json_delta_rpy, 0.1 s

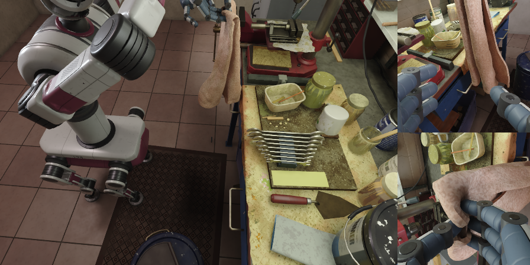R 642 83 1172, 71 7 -70, -70 -7 -71, 3, tips 0 -10 144, 23 5 145, 0 10 147, -23 6 145. L 564 302 1027, 57 -75 -33, -82 -50 -26, 63, tips 0 41 145, 23 -40 147, 0 -39 146, -23 -40 147. Camera 620 -621 1538, -5 56 -83, 100 8 0

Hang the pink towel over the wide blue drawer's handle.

{"right": {"position": {"x": 6.8, "y": 3.0, "z": 1.1}, "rotation": {"roll": 0.0, "pitch": -0.1, "yaw": 1.2}, "grip": 0.00}, "left": {"position": {"x": -2.6, "y": 4.6, "z": 2.3}, "rotation": {"roll": -1.4, "pitch": 1.9, "yaw": 1.0}, "grip": 0.56, "thumb": {"thumb_x": 0.0, "thumb_y": 1.3, "thumb_z": 0.0}}}
